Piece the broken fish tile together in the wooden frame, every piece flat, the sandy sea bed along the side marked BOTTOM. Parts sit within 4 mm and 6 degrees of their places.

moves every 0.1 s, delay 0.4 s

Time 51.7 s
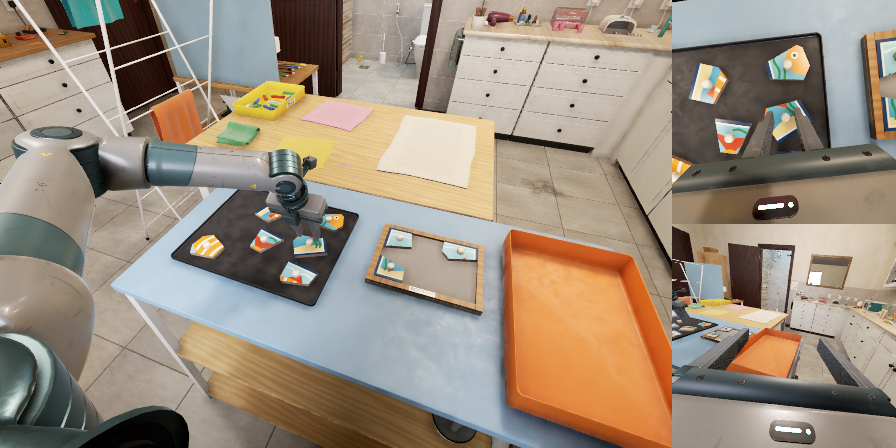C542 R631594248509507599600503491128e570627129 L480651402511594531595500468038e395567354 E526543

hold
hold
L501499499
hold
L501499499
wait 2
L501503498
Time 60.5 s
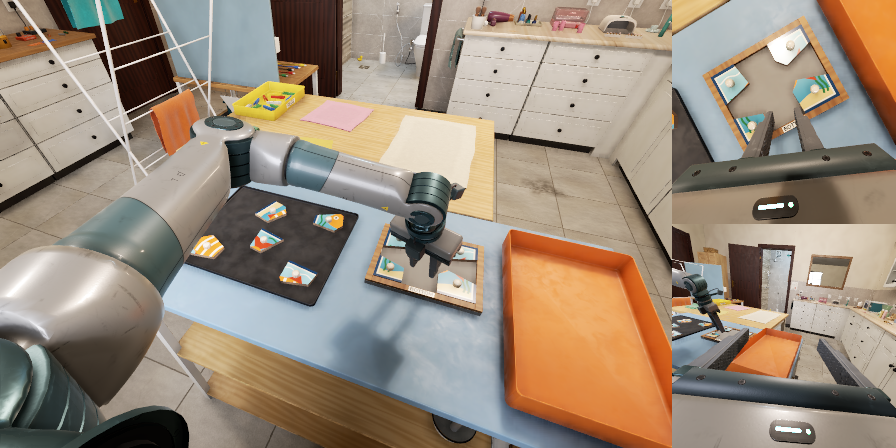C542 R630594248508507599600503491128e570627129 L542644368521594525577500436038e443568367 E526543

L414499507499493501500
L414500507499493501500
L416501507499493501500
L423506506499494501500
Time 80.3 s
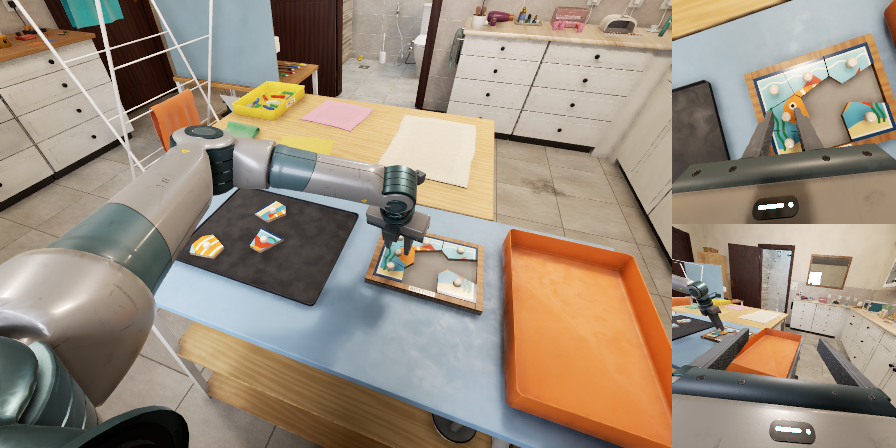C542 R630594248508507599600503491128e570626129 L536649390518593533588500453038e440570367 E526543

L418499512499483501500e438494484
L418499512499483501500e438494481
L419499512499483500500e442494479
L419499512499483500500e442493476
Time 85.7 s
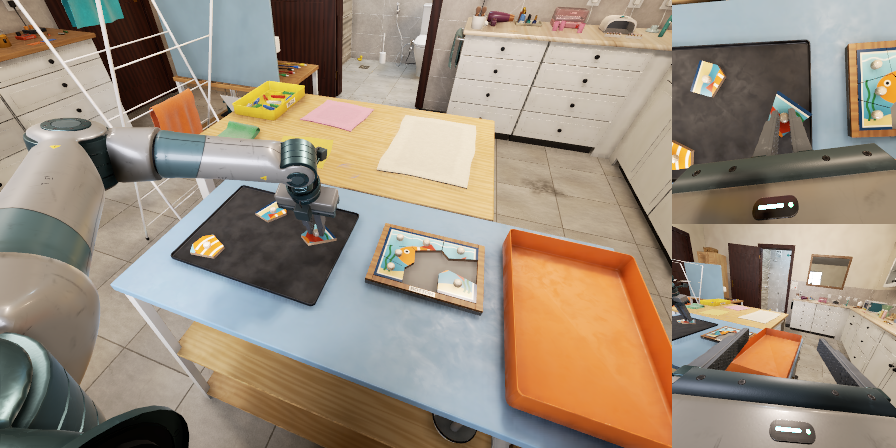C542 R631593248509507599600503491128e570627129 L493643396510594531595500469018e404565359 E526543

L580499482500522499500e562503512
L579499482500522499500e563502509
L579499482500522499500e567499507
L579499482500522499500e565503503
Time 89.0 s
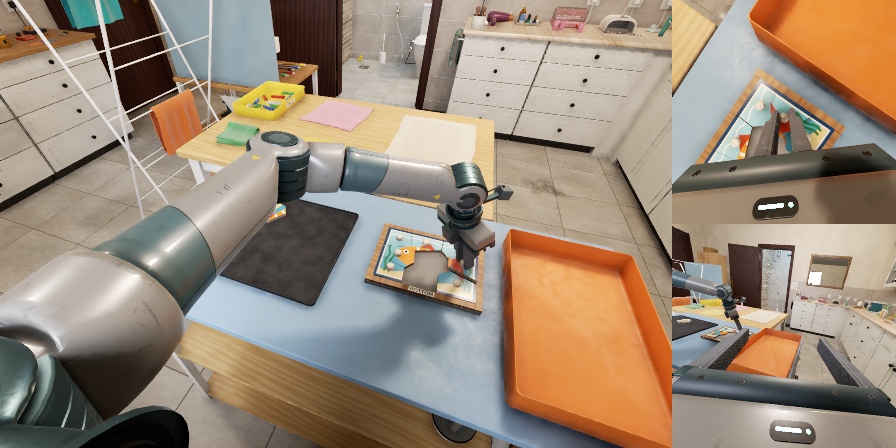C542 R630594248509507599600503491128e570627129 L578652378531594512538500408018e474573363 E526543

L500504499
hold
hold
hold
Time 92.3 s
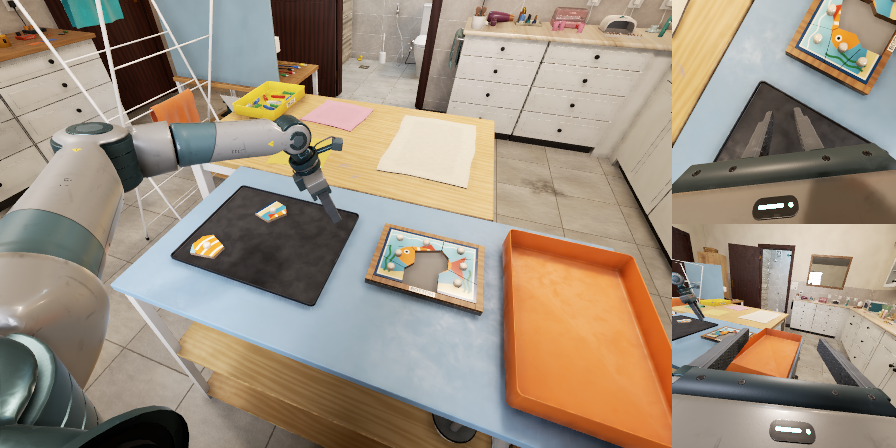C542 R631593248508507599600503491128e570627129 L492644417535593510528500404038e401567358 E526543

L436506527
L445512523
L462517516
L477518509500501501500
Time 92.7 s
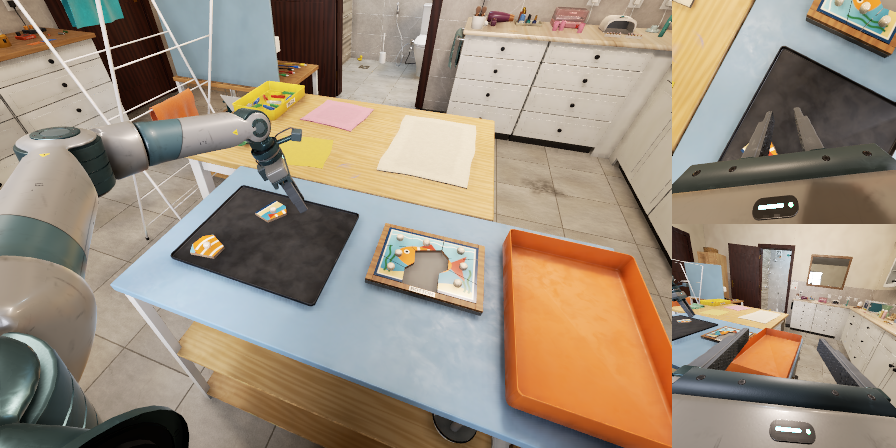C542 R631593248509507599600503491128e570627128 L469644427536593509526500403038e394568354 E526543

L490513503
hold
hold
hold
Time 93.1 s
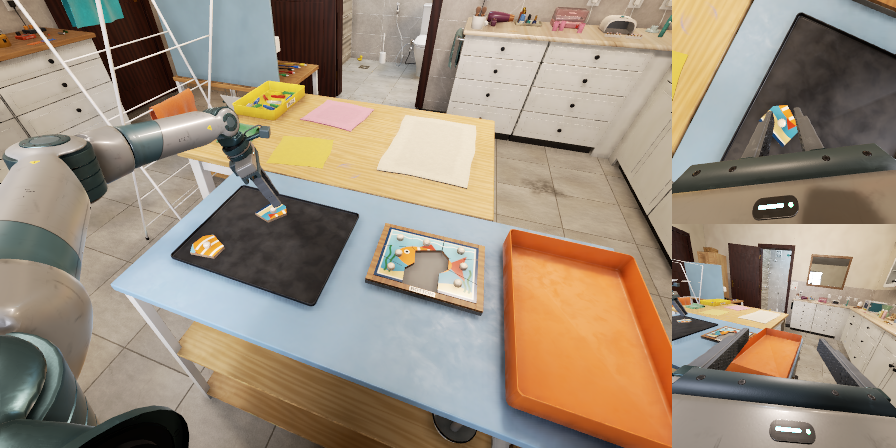C542 R631593248509507599600503491128e571626128 L453648435537593509524499403038e393570353 E526543

hold
hold
hold
L502499499
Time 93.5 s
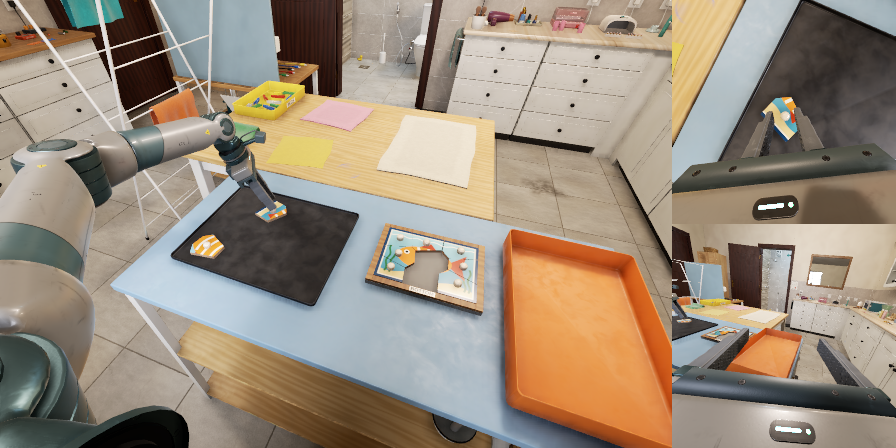C542 R631593248509507599600503491128e570626128 L451651435536593508524500403038e394571353 E526543

hold
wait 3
L501502499
L502506499
L502510499
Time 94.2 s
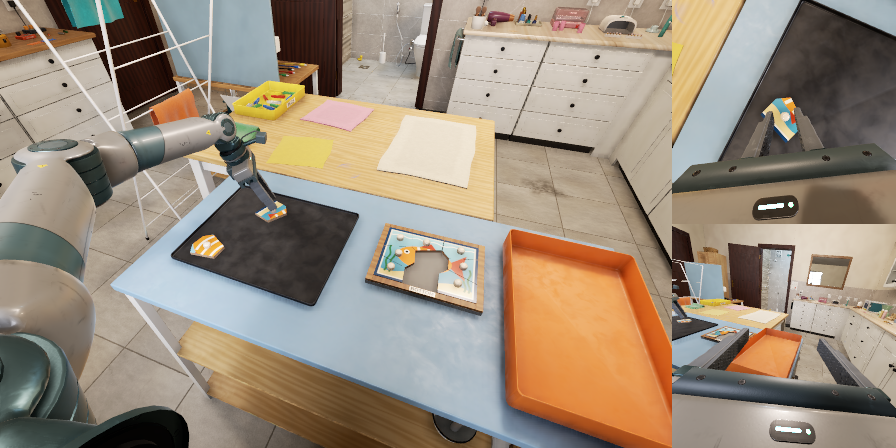C542 R631593248509507599600503491128e570626128 L451651435536593508524500403038e394571353 E526543

L501511499
L500510499
L500507499
L500504499
L500502499
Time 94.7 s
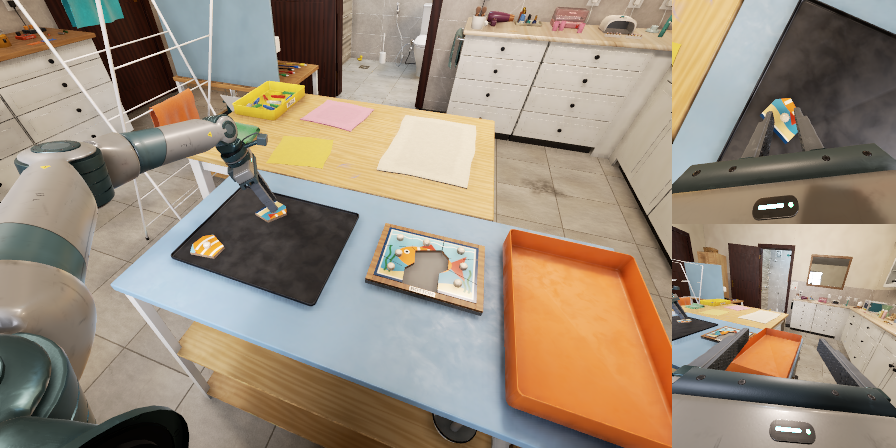C542 R631593248509507599600503491128e570626128 L452653435536593508524500403038e395572353 E526543

hold
hold
L500499499501500500462
hold
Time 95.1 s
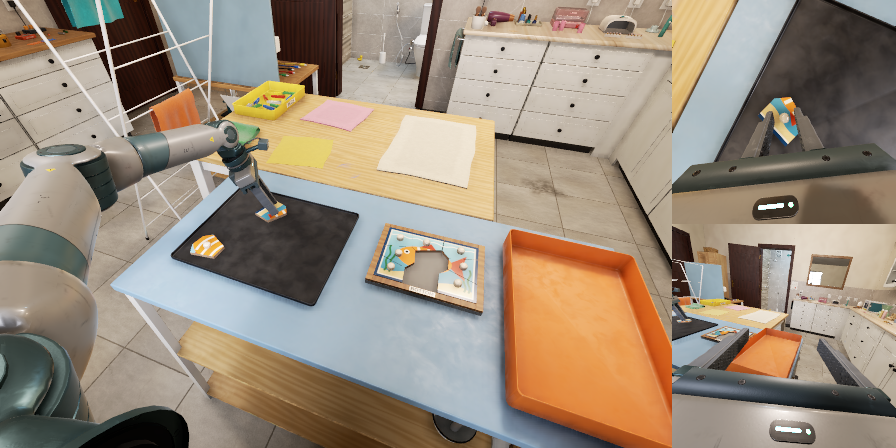C542 R631593248509507599600503491128e570626128 L452656435536593508524500403038e395574353 E526543

hold
hold
hold
hold
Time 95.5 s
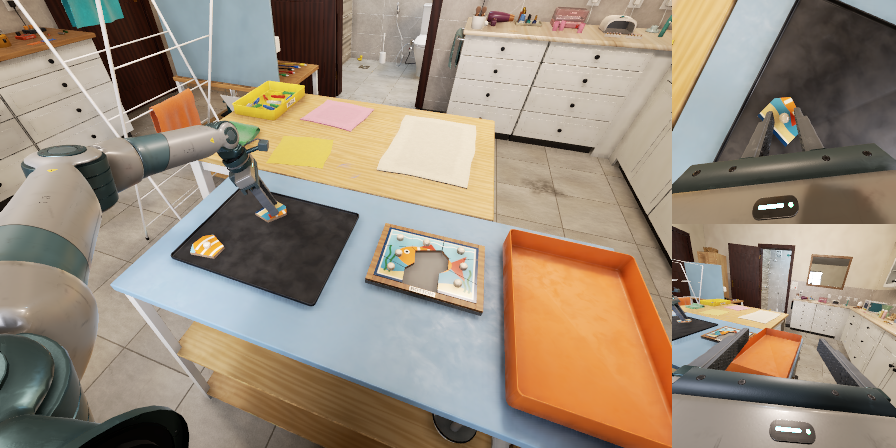C542 R631593248509507599600503491128e570626128 L452656435536593509524500403024e395574353 E526543

L501487499500498500500
L503476497500495500500
L513464491500487500500e485479494
L525460482500479500500e482475493
L540467473500473500500
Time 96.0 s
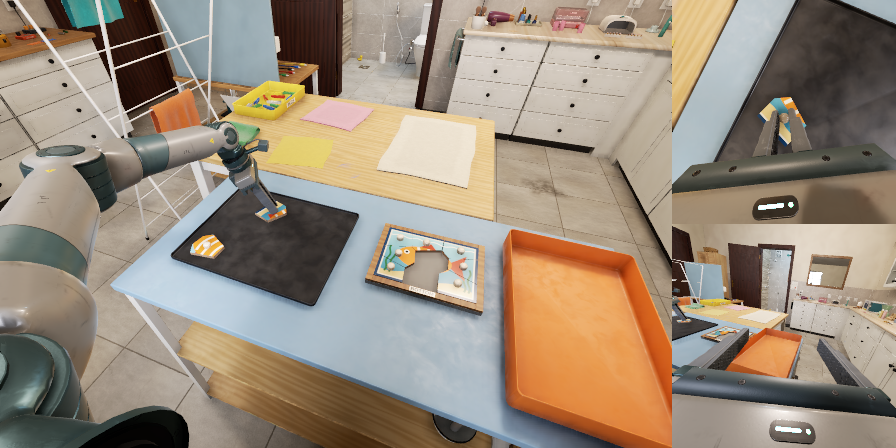C542 R631593248509507599600503491128e570627128 L452656435536593509524500403018e394573353 E526543

L551478467500470499500
L558489463500469499500
L560495461499468499500
L562498460499467499500
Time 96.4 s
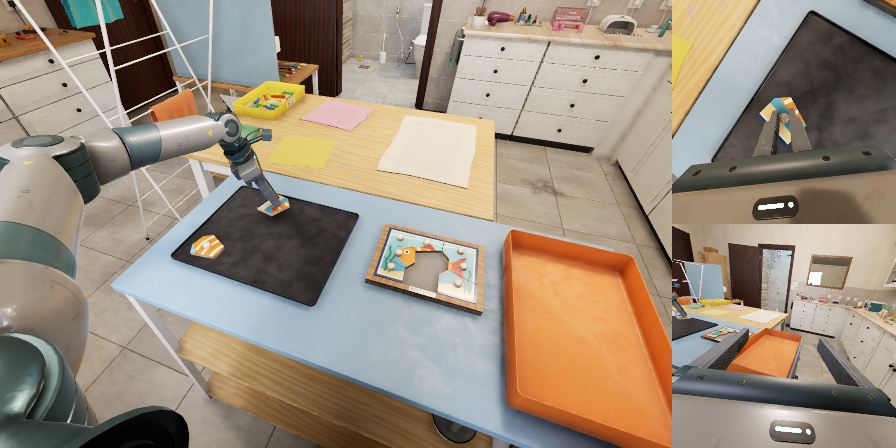C542 R631593248509507599600503491128e570627129 L458645431533593516541501409018e389567351 E526543

L564498459500466499500
L566498458500465499500e544502523
L566498457500465499500e556503526
L566498457500464499500
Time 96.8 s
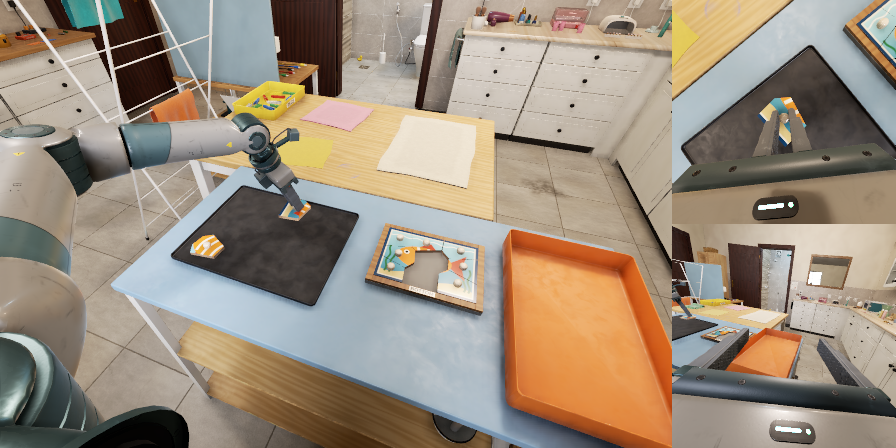C542 R631593248509507599600503491128e570627129 L476643420526593526570500428018e391565353 E526543

L566498457500464500500
L566498457500464500500
L566498457501464500500
L566498457501464500500e594510513
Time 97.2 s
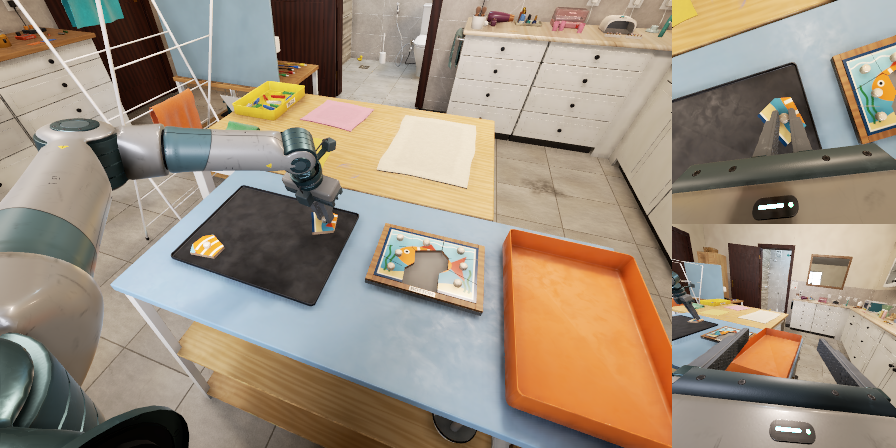C542 R631593248509507599600503491128e570626129 L497643406515593534591500459018e406566360 E526543

L566499457501464500500e597509507
L567499456500464500500
L567500456500464500500
L562504459501466500500
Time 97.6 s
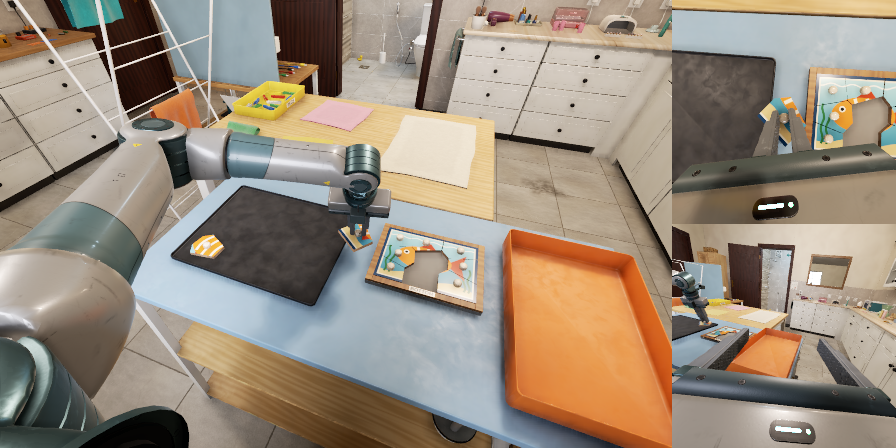C542 R631593248509507599600503491128e570626128 L518643393501593537600500497018e433570366 E526543

L555512463501469500500
L541519472501475500500
L526523482500483499500
L512520490500490499500
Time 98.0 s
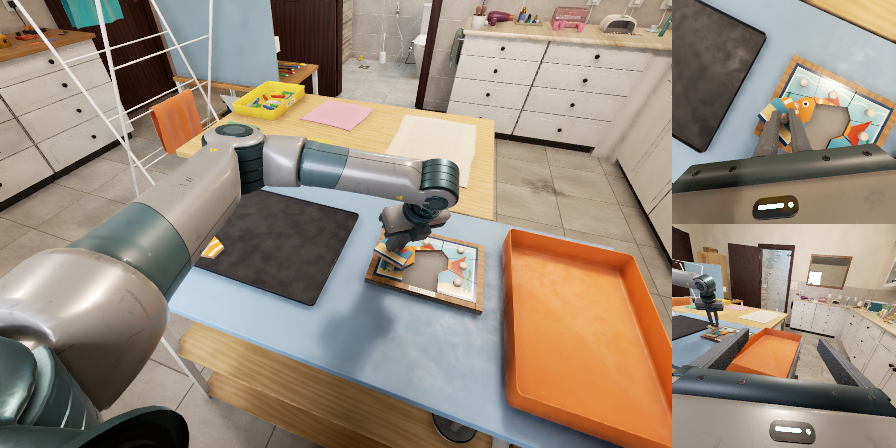C542 R630593248509507599600503491128e570626128 L539643380487593534594500535018e464573365 E526543

hold
hold
hold
hold
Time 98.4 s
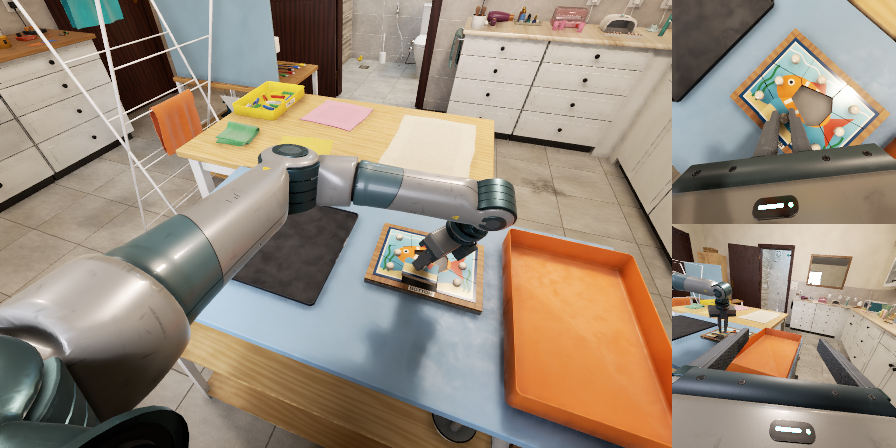C542 R630593248509507599600503491128e569626129 L549649373479593531583501555018e479579360 E526543

hold
L499500500
hold
hold
hold
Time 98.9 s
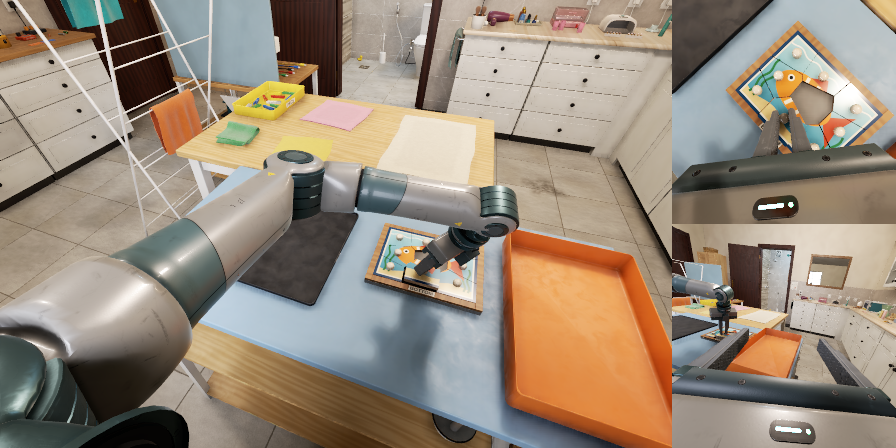C542 R630593248509507599600503491128e570626128 L550651372479593531582500557018e480580360 E526543

hold
L498499500
L497499500
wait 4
L498500500500499500500
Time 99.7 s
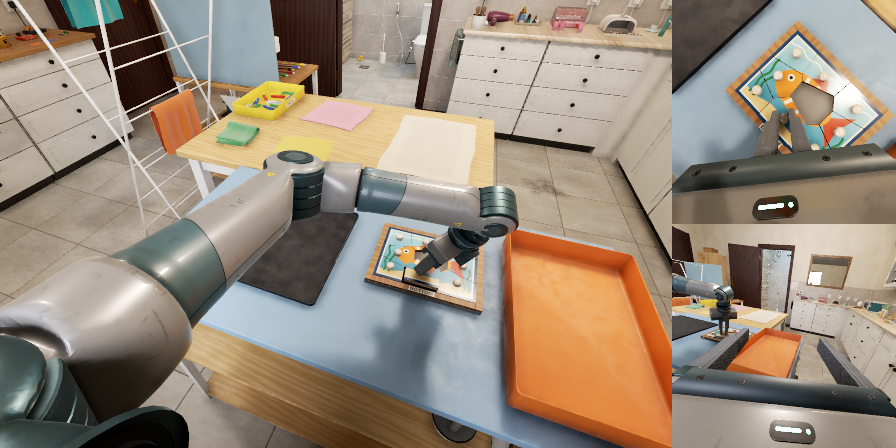C542 R630593248509507599600503491128e570626128 L550651373479593531582500557018e480580360 E526543

hold
L498501500
hold
L499502500
L499503500
L498505499
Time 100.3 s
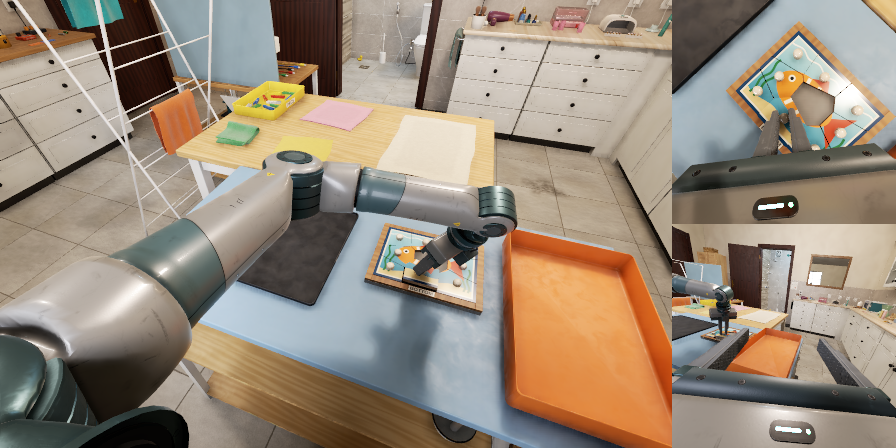C542 R630593248509507599600503491128e570626128 L549651373479593530582500557018e480580360 E526543

L498506498
L498506498
hold
L499503499
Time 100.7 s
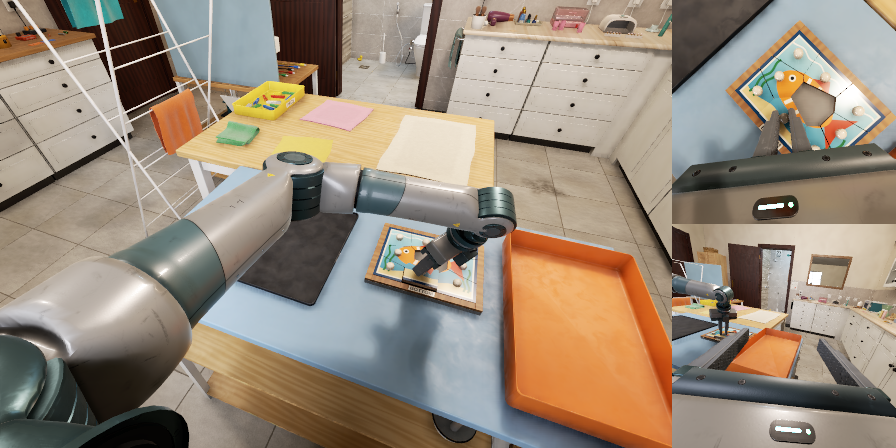C542 R630593248509507599600503491128e570626128 L549652373478593530582500557018e480581360 E526543

L499501499
hold
hold
L499500499500499500520
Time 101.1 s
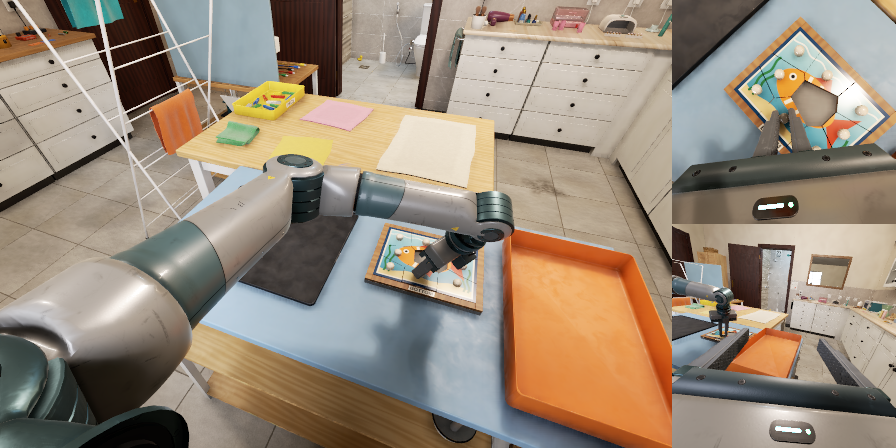C542 R630593248509507599600503491128e570626128 L549654373478593531582500557018e480582359 E526543

hold
hold
hold
L499494500
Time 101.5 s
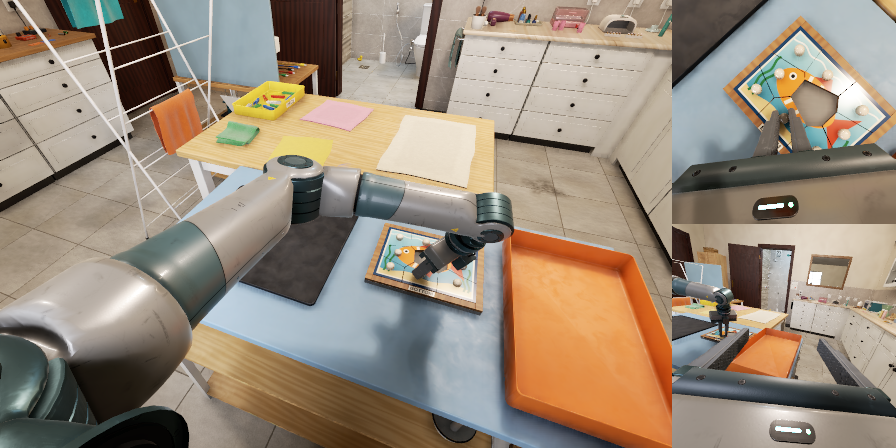C542 R630593248509507599600503491128e570626129 L549654372479593531582500558032e480582359 E526543

L499488500
L493479501
L482471503500499500500e485474510
L465471506500497499500e469470515
L446477510500495499500e453474517
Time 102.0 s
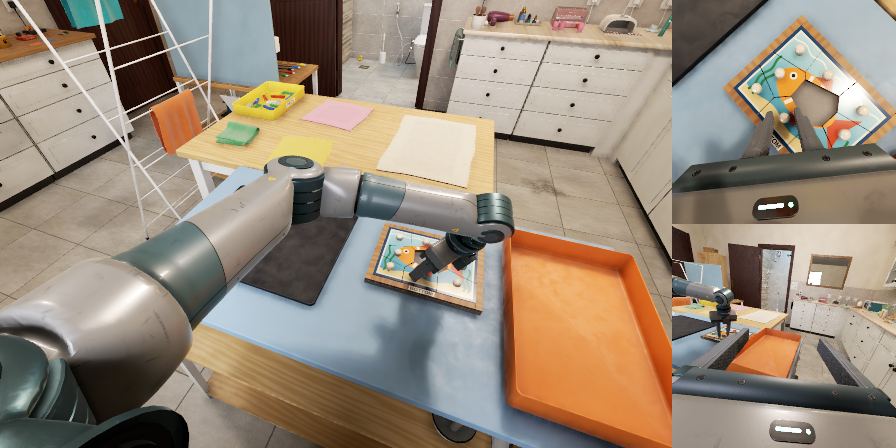C542 R630593248509507599600503491128e570626128 L549654372478593530581500558038e480581359 E526543

L431487512499494500500e438485516
L423494514499493500500e429491513
L421497514499493500500
L420499514499493500500
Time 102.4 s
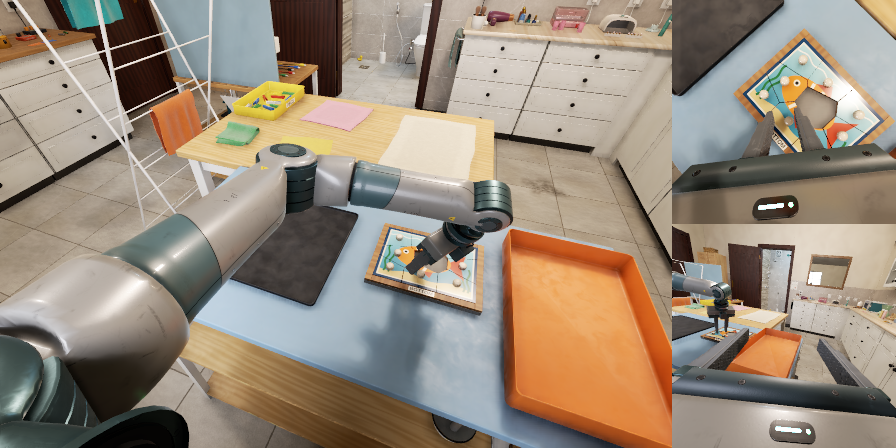C542 R630594248508507599600503491128e569627129 L543646374478593530581499559038e471574363 E526543

L420499514499493500500
L419499514499493500500
L419499514499493500500
L419499514499493500500
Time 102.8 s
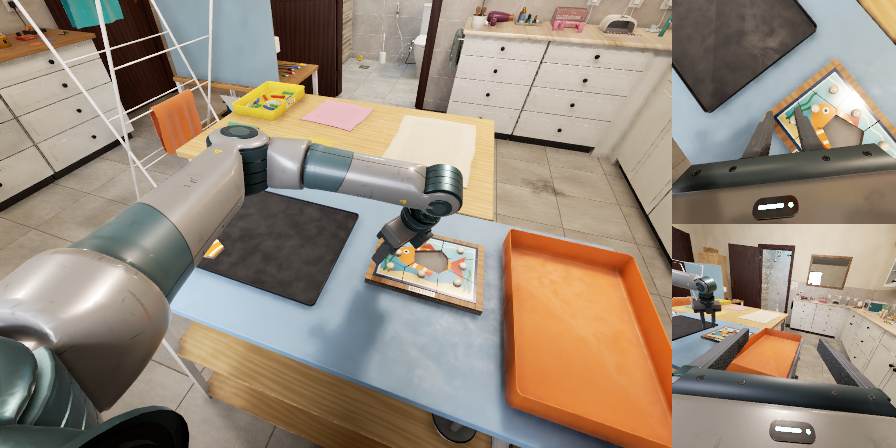C542 R630593248508507599600503491128e570627129 L520644378477593528576499565038e449572367 E526543

L420499514499493500500e428491484
L420499514499493500500
L420499513500493500500
L420499513500493500500
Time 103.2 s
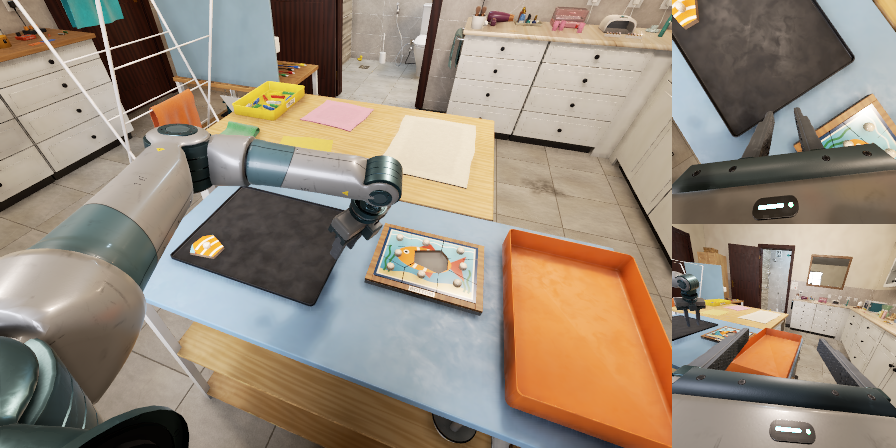C542 R631593248508507599600503491128e570627129 L495644383475593526571500570038e425571365 E526543

L420499513500493500500
L420499514499493500500
L421499514499494499500
L420499514500494500500
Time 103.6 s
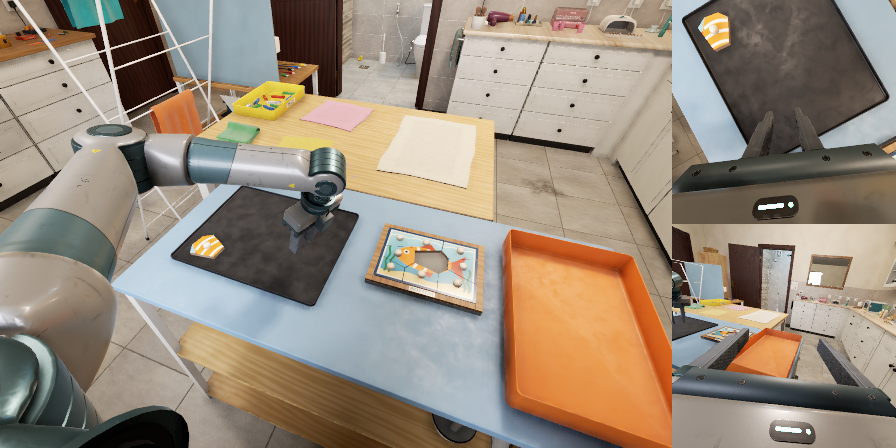C542 R631594248508507599600503491128e570627129 L470644388474594523566500575038e402568358 E526543

L420500514500494500500
L421500514500493500500
L426503513500493500500
L434509511500494500500
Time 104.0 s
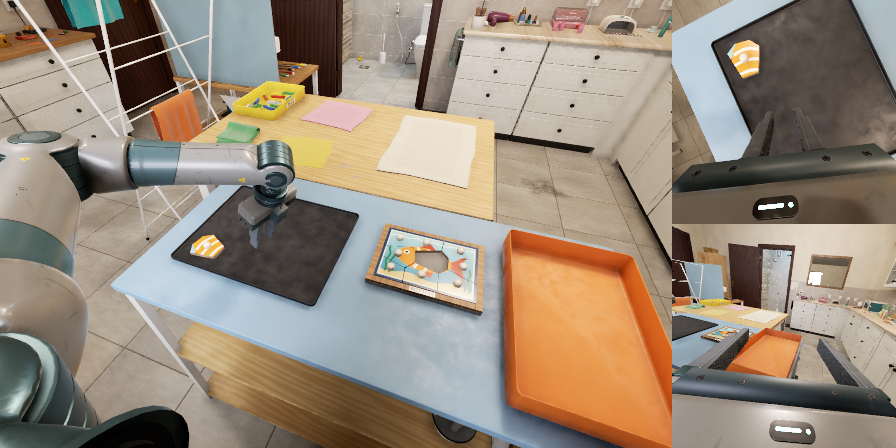C542 R631593248508507599600503491128e570627129 L445644392473594520560500580038e383566347 E526543

L449514508500496500500
L467518505500497500500
L483516502
L493510500
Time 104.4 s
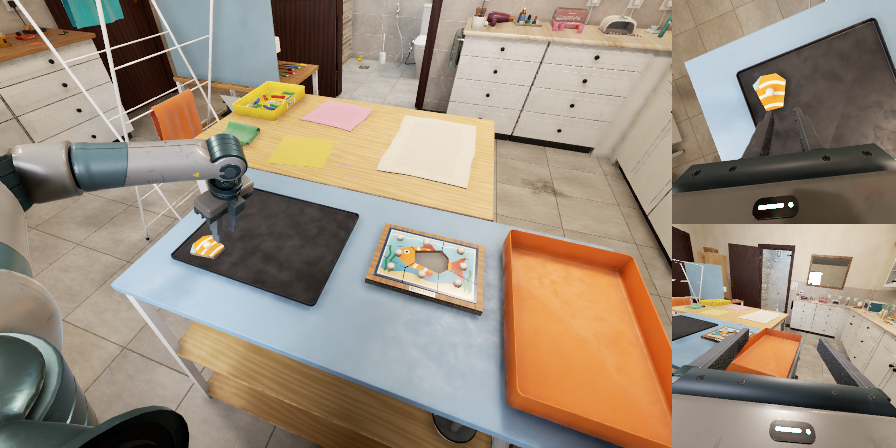C542 R631593248508507599600503491128e571627129 L421645397472594518554500584038e371564337 E526543

hold
hold
hold
hold
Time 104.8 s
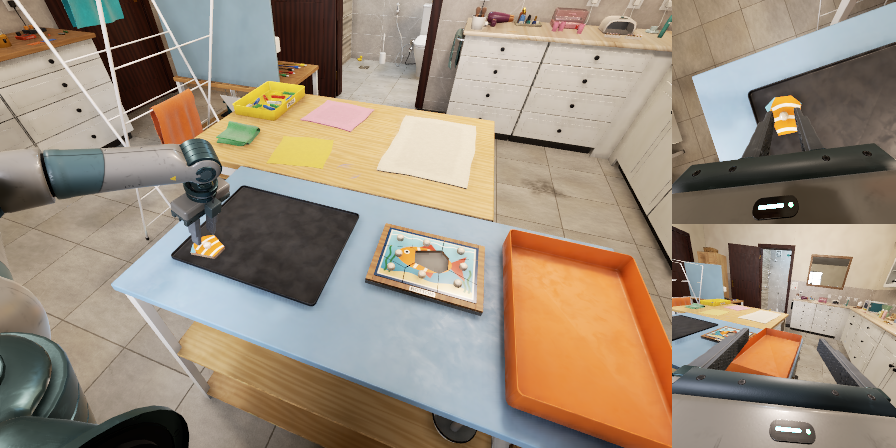C542 R631593249509507599600503491128e571627129 L411651399472595516551500586038e368565334 E526543

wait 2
L501499498
L502499498
hold
L501498499
hold
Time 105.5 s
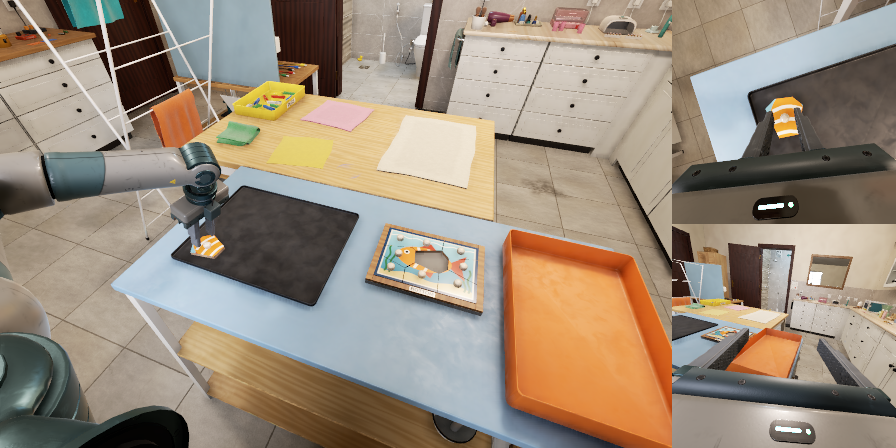C542 R631593248509507599600503491128e571627129 L410651399472594516551500586038e368565334 E526543

hold
L499503499
L499507498
L499510498
L500511499
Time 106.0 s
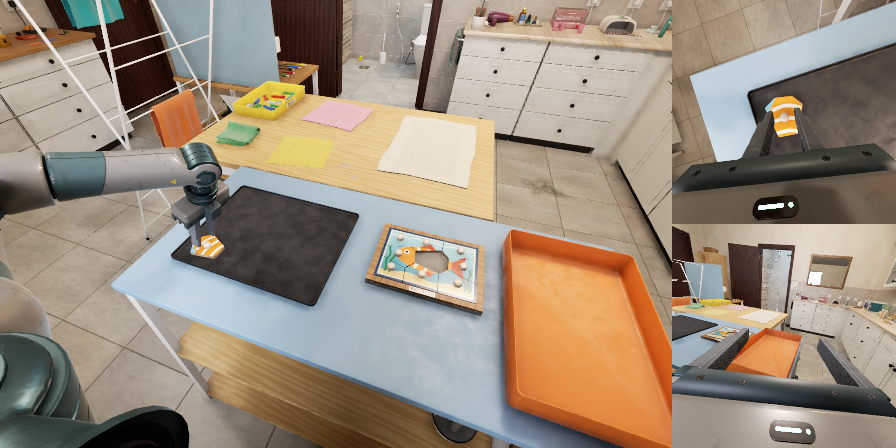C542 R631593248509507599600503491128e571627129 L411651399472594516551500586038e368565334 E526543

L500509499
L500507499
L500504499
L500502499
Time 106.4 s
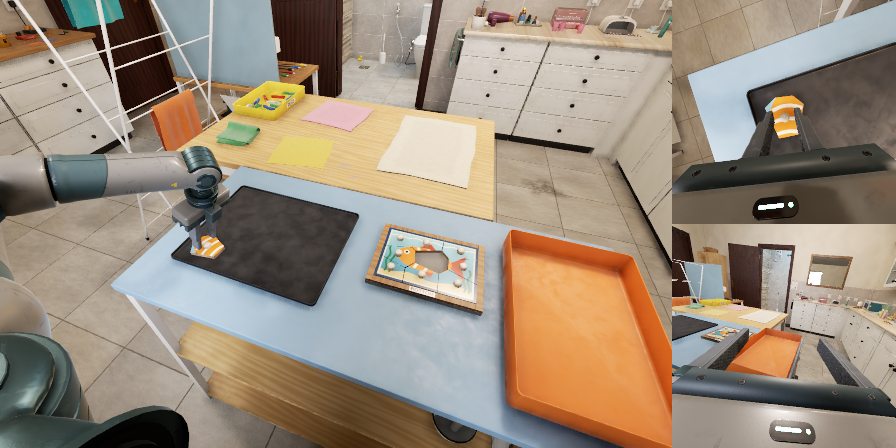C542 R631593248509507599600503491128e571627129 L410654399472594516551500586038e369566334 E526543

hold
hold
L501499499501500500462
hold
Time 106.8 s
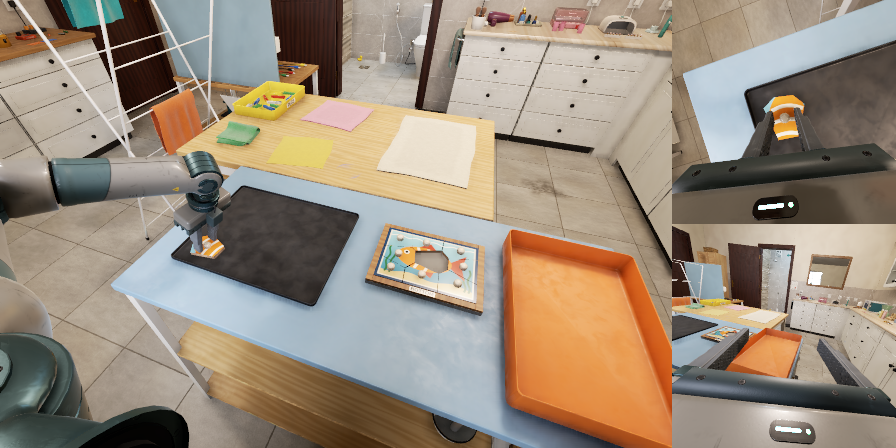C542 R631593248509507599600503491128e571627129 L410656399471594516551501586038e369567334 E526543

hold
hold
hold
hold
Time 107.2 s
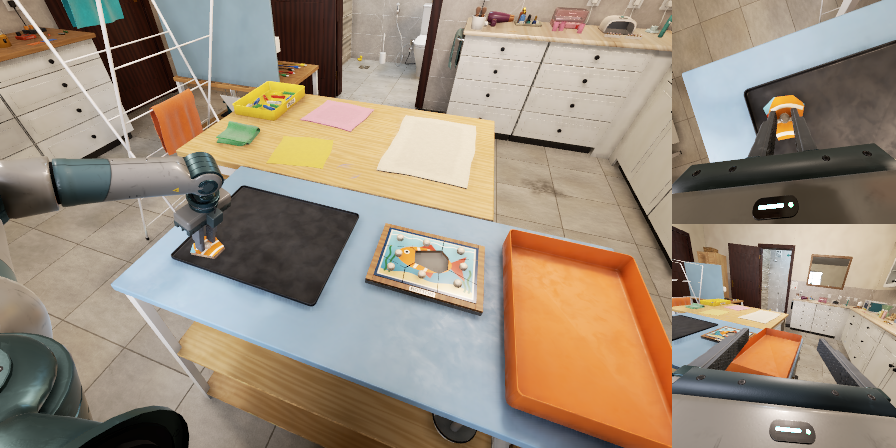C542 R631593248509507599600503491128e571627129 L410657399471594517551500586018e369567334 E526543

L500488499500502500500
L503477498500506500500
L515464498500515500500
L529460496500524500500e497488498
L547467494500532500500e505490506
L562478493500537500500
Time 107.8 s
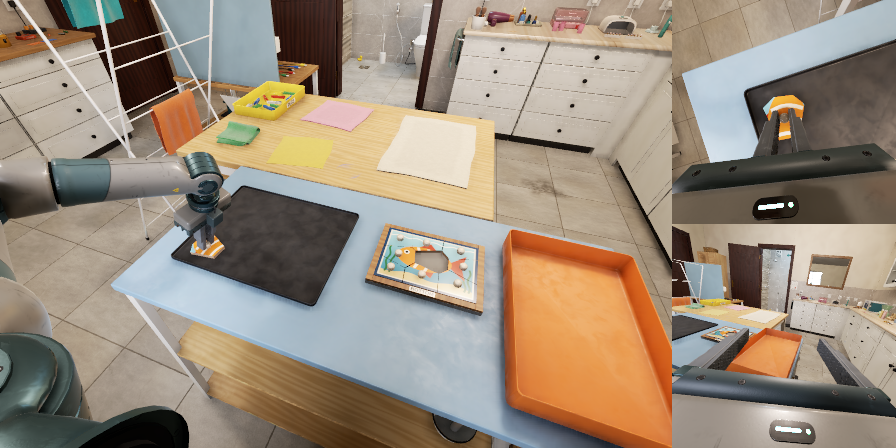C542 R631593248509507599600503491128e571627129 L411654399472594518553500585017e368566334 E526543

L571489492500540500500
L575495492500541500500
L577498492500541499500
L577499491500541499500
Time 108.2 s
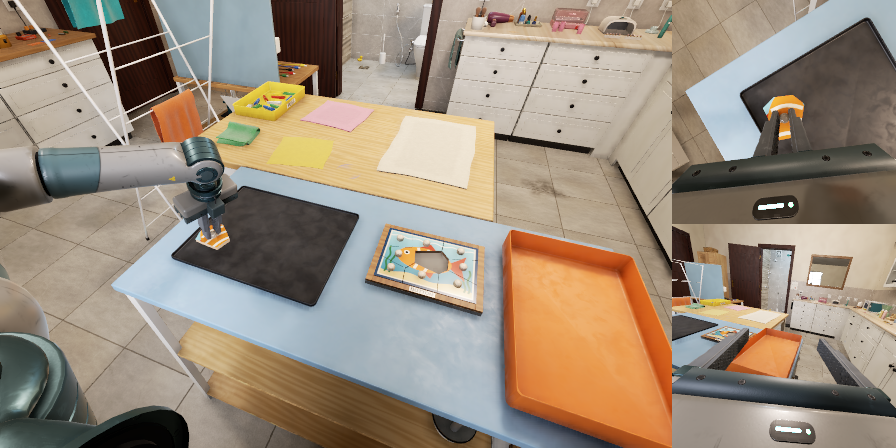C542 R631594249509507599600503491128e571627129 L423644398478594525576500565017e369563335 E526543

L577499491500540499500e530503525
L577499491500541500500
L578498491500541500500
L577498491500541500500
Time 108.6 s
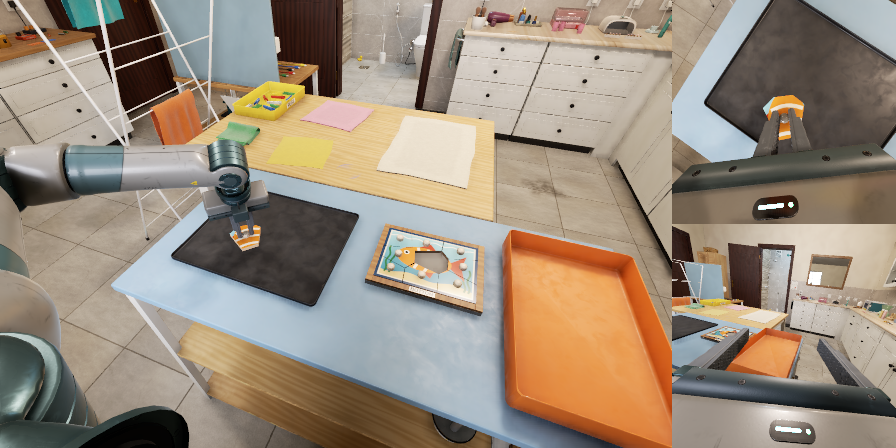C542 R631594249509507599600503491128e570627129 L447643395491594532597500526017e376565341 E526543

L577499491500541499500
L577499492500541499500e540502524
L577499492500541499500e544501524
L577498492500541499500e548499524
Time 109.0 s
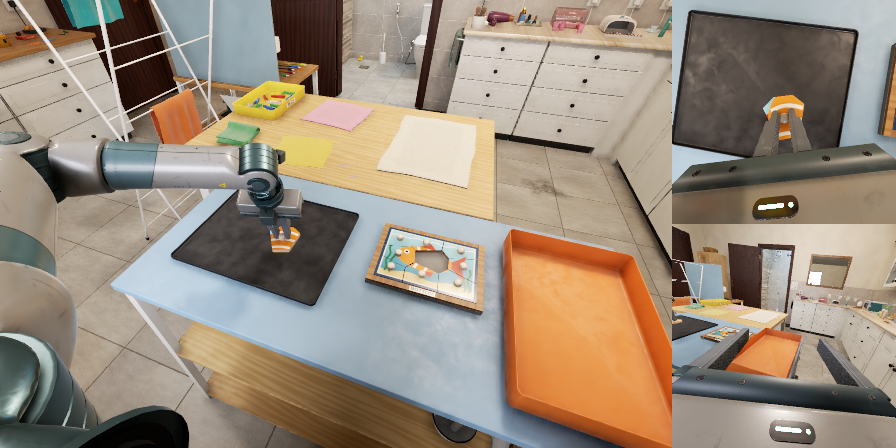C542 R631593248509507599600503491128e571626129 L471642393505594533598501482017e386566349 E526543

L577498491500541499500
L577499491500541499500
L577499491500541499500
L577498492500541499500
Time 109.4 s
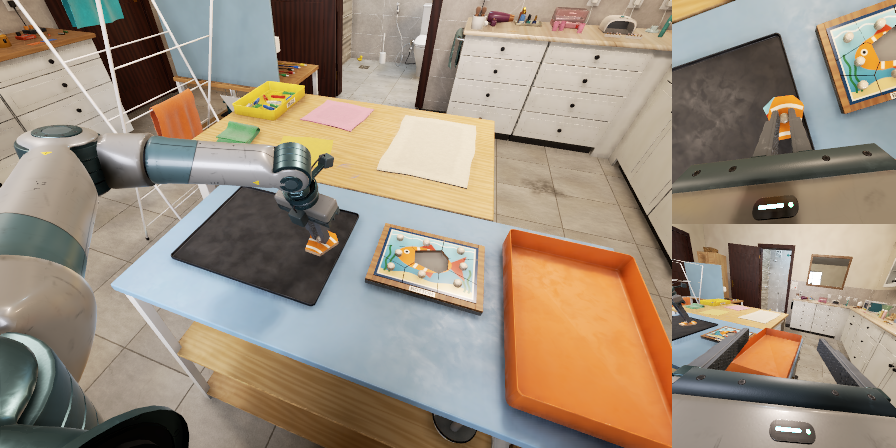C542 R631593248509507599600503491128e570627129 L495643390519595526580500441017e400566357 E526543

L577498492501541499500
L577498492501541499500
L577499492501541499500e573503510
L575501491500540499500
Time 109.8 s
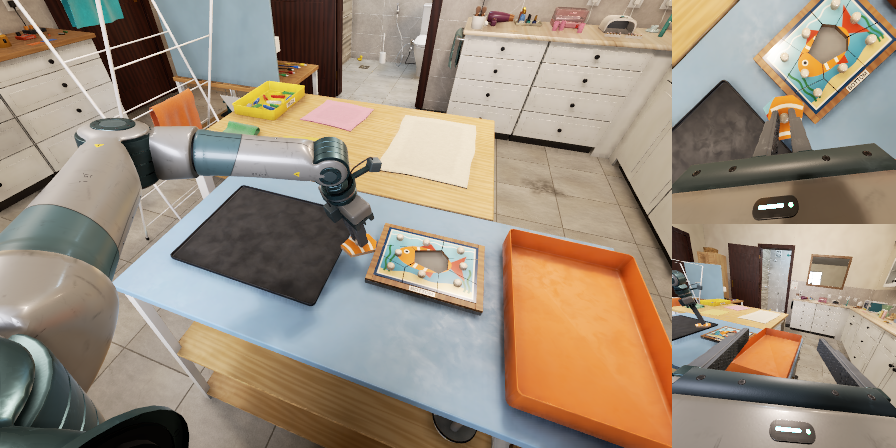C542 R631593248509507599600503491128e570626128 L520643388529595515547500412017e417567364 E526543

L568507492500538499500
L558514493501534499500
L540521495501525499500
L524522497501516499500
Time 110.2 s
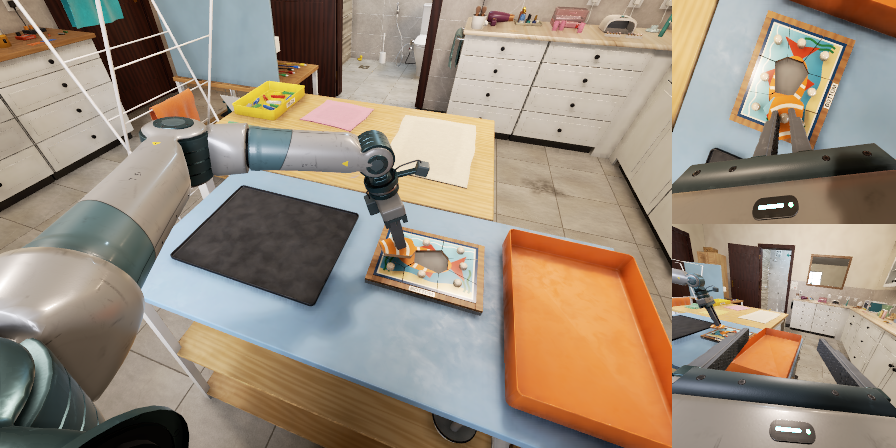C542 R631593248509507599600503491128e570626128 L544643386533595501504499400017e439569367 E526543

L510517498
hold
L500503499500502500500
L499501499500501500500
